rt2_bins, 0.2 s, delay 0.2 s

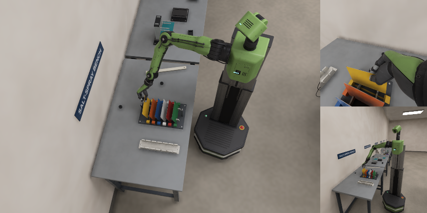R 310 -593 149, 45 35 -82, 30 -93 -22, 0, tips 15 40 124, 21 53 125, 5 52 125, -12 51 122. Base. Camera 1072 -8 1881, -39 -23 -89, -38 92 -8

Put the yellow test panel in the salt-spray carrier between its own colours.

0 126 130 119 130 121 124 255 128 128 128 128 128 128 128 128 128 128 128 128 128 128 128
